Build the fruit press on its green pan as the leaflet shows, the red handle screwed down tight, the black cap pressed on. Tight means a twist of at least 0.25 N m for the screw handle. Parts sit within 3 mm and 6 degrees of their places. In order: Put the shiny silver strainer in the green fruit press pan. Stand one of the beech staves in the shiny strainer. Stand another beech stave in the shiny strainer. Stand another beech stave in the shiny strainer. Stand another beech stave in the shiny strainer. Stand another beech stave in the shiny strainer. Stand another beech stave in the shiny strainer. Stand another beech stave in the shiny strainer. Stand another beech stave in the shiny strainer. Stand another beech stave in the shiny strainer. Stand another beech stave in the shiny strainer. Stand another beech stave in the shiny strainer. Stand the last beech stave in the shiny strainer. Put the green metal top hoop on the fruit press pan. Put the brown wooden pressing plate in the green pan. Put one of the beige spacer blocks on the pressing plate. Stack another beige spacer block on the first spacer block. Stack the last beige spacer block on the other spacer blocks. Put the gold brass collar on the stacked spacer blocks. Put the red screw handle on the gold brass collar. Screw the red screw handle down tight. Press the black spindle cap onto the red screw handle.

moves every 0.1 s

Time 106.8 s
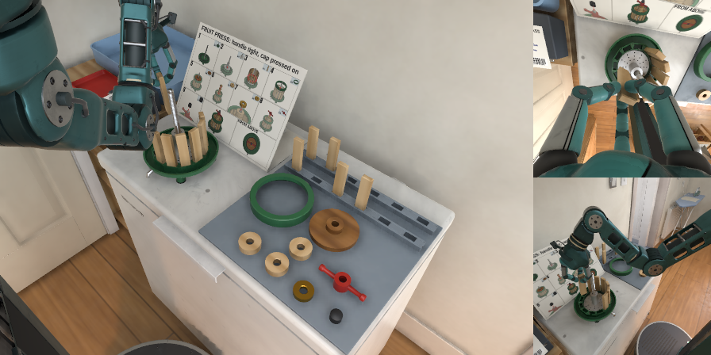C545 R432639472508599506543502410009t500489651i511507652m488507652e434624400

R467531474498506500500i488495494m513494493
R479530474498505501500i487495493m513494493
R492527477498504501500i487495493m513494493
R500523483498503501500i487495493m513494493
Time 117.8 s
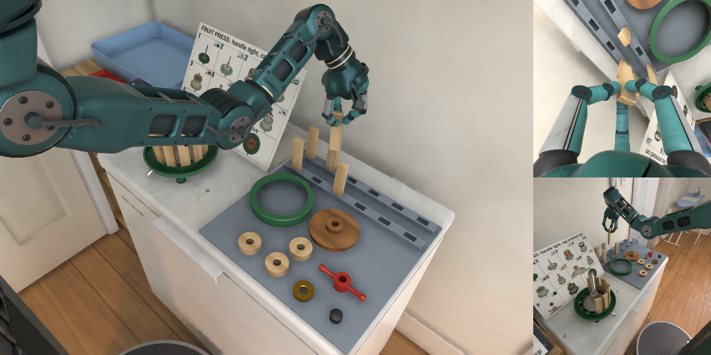C545 R544641440507599513405503531009t500489651i512507652m488507652e484609392

R447482530499480501500
R445485530499480501500
R444492530499479501500
R443498530499479501500
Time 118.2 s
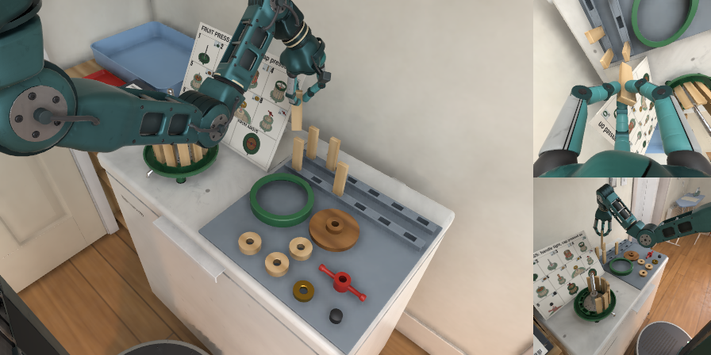C545 R520636452503599513400503501009t500489651i512507652m488507652e472614397

R443503530499479501500
R443506530499479501500
R444508530500479500500
R444509529500479500500
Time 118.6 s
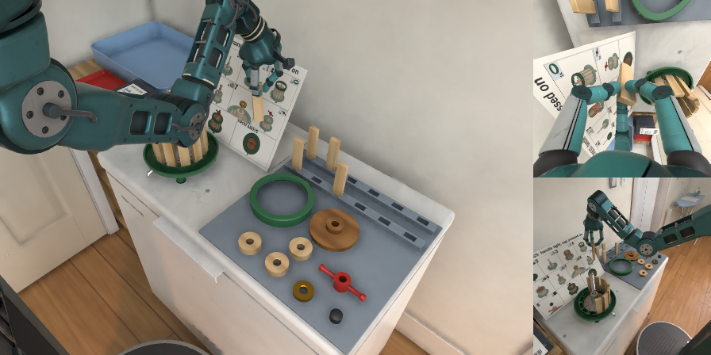C545 R496639465499599512405503470009t500489651i512507652m488507652e460617401

R444509529500479500500i490493494m510493494
R443509529500479500500i490493494
R442510527500479500500i490493494m510493494
R441510525499478501500i490493494
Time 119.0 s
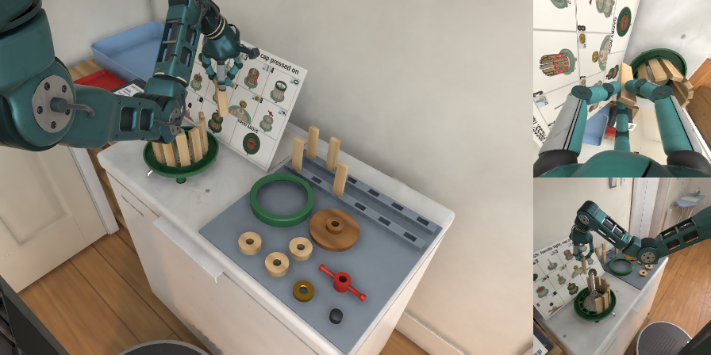C545 R471643476496599510418503442009t500489651i512507652m488507652e449618404

R441511521499478501500i490493494
R440510517499478500500i490493494
R439512511499478500500i490492494m510493494
R439512506499478500500i490492494m510493494
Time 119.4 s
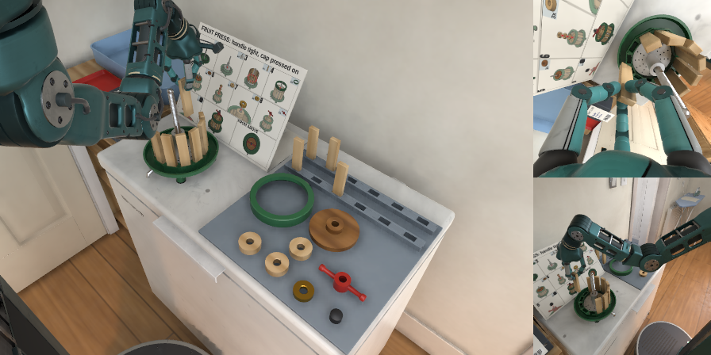C545 R445648482493600506441501419009t500489651i512507652m488507652e438618405

R446512499499479500500i490492494m510493494
R455510492499481501500t500504498i490492494m510493494
R464511484499482501500i490492494m510493494
R471512477499483501500i490492494m510493494
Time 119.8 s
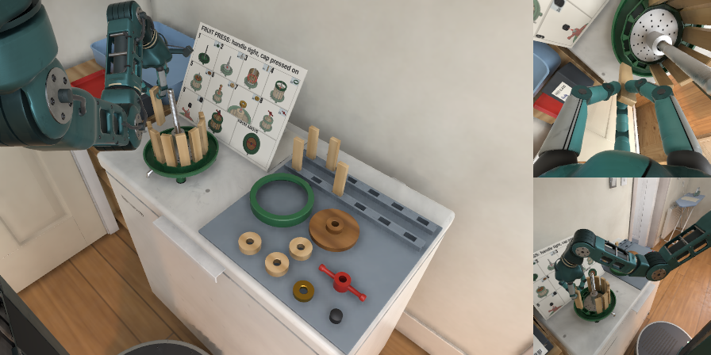C545 R427653478492600502466499406009t500489651i512507652m488507652e430622401

R481512474499486500500i490492494m510493494
R491511475499489500500i490492494m510493494
R501510481499492501500i490492494m510493494
R506508488499495501500i490492494m510493494
